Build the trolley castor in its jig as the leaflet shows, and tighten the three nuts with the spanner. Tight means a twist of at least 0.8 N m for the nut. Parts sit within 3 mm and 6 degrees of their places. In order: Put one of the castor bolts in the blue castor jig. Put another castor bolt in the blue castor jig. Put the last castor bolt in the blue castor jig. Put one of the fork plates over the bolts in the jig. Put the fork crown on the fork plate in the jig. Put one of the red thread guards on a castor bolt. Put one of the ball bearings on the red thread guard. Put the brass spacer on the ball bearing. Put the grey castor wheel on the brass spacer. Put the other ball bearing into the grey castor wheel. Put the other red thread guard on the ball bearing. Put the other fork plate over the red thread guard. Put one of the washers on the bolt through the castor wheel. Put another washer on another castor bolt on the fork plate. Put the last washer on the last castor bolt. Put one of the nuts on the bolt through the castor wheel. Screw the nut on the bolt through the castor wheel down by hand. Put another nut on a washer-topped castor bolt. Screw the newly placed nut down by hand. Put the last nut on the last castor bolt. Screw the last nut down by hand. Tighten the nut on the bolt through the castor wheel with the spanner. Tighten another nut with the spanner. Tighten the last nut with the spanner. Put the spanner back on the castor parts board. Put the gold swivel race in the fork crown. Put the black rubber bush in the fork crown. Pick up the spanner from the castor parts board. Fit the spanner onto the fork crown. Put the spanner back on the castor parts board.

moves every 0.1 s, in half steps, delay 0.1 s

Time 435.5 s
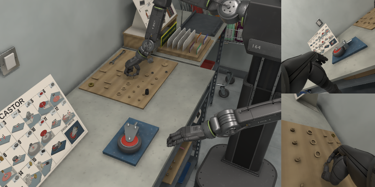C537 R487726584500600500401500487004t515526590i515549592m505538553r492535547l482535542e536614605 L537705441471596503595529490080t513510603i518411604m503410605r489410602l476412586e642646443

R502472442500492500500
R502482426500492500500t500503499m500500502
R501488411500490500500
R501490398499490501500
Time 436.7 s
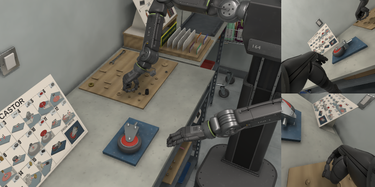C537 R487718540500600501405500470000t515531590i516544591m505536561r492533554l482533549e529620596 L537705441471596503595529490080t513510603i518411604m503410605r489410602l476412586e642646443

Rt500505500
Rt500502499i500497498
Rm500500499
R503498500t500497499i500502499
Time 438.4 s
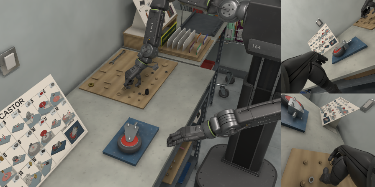C537 R490720549499600500413500450012t514522590i514557592m505536563r492533555l482532550e531615599 L537705441471596503595529490080t513510603i518411604m503410605r489410602l476412586e642646443

R528512507500430500500
R525512510500438500500
R522512510500446500500
R521512508501452499500
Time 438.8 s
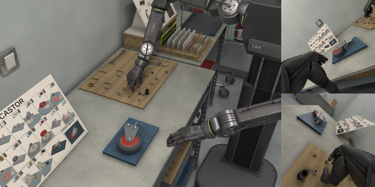C537 R494722551499600500440499420012t514522590i514557592m505536563r492533555l482532550e534617603 L537705441471596503595529490080t513510603i518411604m503410605r489410602l476412586e642646443

R520516504501446499500e522556525 Le497502503
R517518501500442500500e512550511
R512512495497454500500
R506504495497474500500
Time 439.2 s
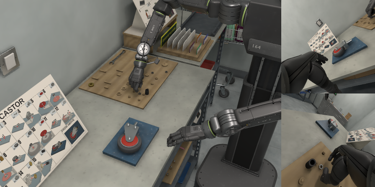C537 R496725552500600501469500405012t514522590i514557592m505536563r492533555l482532550e538626609 L537705441471596503595529490080t513510603i518411604m503410605r489410602l476412586e642646443

hold
hold
hold
hold
hold
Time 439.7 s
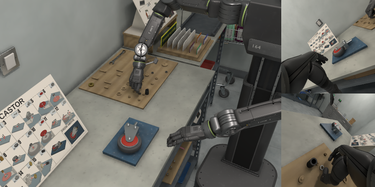C537 R497726551500600500476500403012t514522590i514557592m505536563r492533555l482532550e538628609 L537705441471596503595529490080t513510603i518411604m503410605r489410602l476412586e642646443

hold
R503508503
R504518504500502500500
R504526504e491510487
R504528504500504500500e486510481
R503524503e482504476
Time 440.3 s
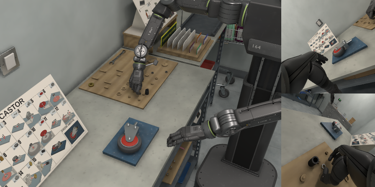C537 R497729552500600500476500403012t514522590i514557592m505536563r492533555l482532550e538630608 L537705441471596503595529490080t513510603i518411604m503410605r489410602l476412586e642646443

R501518501e478496475
R501510501
hold
hold
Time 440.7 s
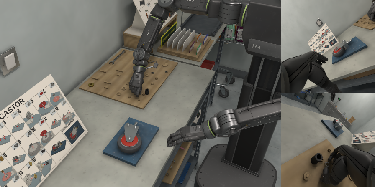C537 R497733552500600500474500403012t514522590i514557592m505536563r492533555l482532550e535630604 L537705441471596503595529490080t513510603i518411604m503410605r489410602l476412586e642646443

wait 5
R504498502
R504500502i500501501
hold
hold
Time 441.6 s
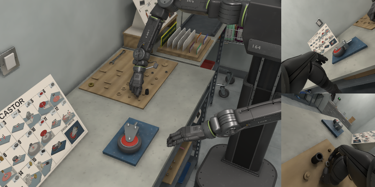C537 R497733552500600499474500403012t514522590i514557591m505536563r492533555l482532550e535630604 L537705441471596503595529490080t513510603i518411604m503410605r489410602l476412586e642646443

hold
Rt500503500i500498501
Rt500505500i500496501
hold
Ri500495500
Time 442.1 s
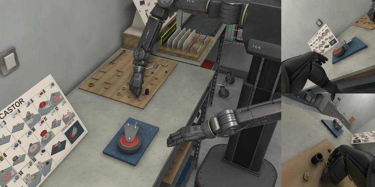C537 R497733552500600499474499403009t514524590i514556591m505536563r492533555l482532550e535630604 L537705441471596503595529490080t513510603i518411604m503410605r489410602l476412586e642646443

Ri500495500
Rt500501500
R504498502t500502500i500496501
Rt500499500i500499500
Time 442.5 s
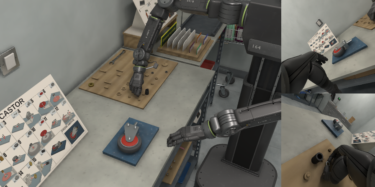C537 R497733552500600499474499403004t514527590i515551591m505536562r492533555l482532550e535630604 L537705441471596503595529490080t513510603i518411604m503410605r489410602l476412586e642646443

Rt500501499i500498499m500500498r500501498l500501498
R503498500m500500497r500500498l501500498
R503494500t501503499i501497499r500500497l501500498
R503492500m500500497l500500498
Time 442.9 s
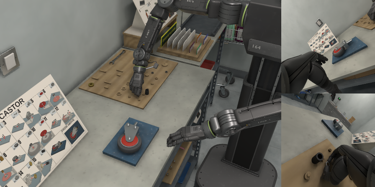C537 R497733552500600500474500403004t514527590i515550591m505536561r492534554l482533548e535630604 L537705441471596503595529490080t513510603i518411604m503410605r489410602l476412586e642646443

R503486500r500500498l500500498
R503484500t500503499m500500497r500501498
R503486500i500497499l500501499
Rm500501498l500501499
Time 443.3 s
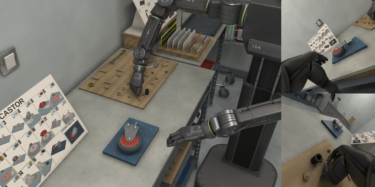C537 R497731552500600500474500403003t515527590i516549591m505536557r492534551l482533546e535629605 L537705441471596503595529490080t513510603i518411604m503410605r489410602l476412586e642646443

hold
hold
hold
Re488492489
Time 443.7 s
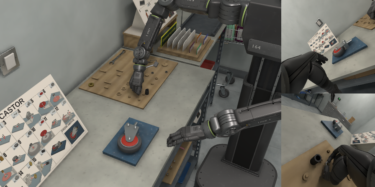C537 R497731552500600500474500403003t515527590i515549591m505537556r492535550l482534545e535628605 L537705441471596503595529490080t513510603i518411604m503410605r489410602l476412586e642646443

hold
Re484488482
Re485488484
Re486488481 Le496502504
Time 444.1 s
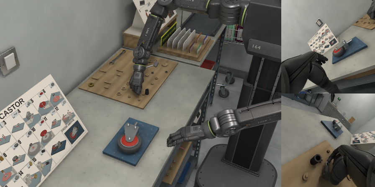C537 R497731552500600500474500403003t515527590i515549591m505537556r492535550l482534545e534627603 L537705441471596503595529490080t513510603i518411604m503410605r489410602l476412586e642646443

hold
Re488492484 Le496502501
hold
Re488492484 Le496502501
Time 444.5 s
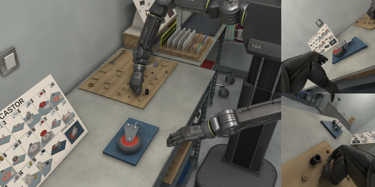C537 R497731552500600500474500403003t515527590i515549591m505537556r492535550l482534545e532625601 L537705441471596503595529490080t513510603i518411604m503410605r489410602l476412586e642646443

hold
Re490494485 Le499502501
hold
R504494502
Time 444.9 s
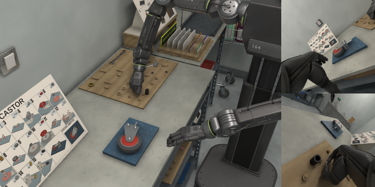C537 R497731552500600500474500403003t515527590i515549591m505537556r492535550l482534545e531623599 L537705441471596503595529490080t513510603i518411604m503410605r489410602l476412586e642646443

R503486500e498488494 Le497500503
R503476503501502501500
R504466502501504501500
R505460490500508500500
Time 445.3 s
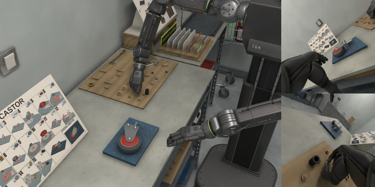C537 R497728552500600500474500404003t515527590i515549591m505537556r492535550l482534545e530621598 L537705441471596503595529490080t513510603i518411604m503410605r489410602l476412586e642645443

R503456476499512501500
R501462459500516500500
R498470443500520500500
R495478427500522500500
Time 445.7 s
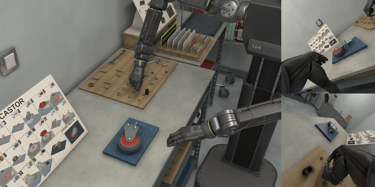C537 R497721547500600500466500406003t515527590i515549591m505537556r492535550l482534545e531616599 L537705441471596503595529490080t513510603i518411604m503410605r489410602l476412586e642645443

R491480412499524501500
R488480399499526501500
R487480389499530501500
R489480385500532500500
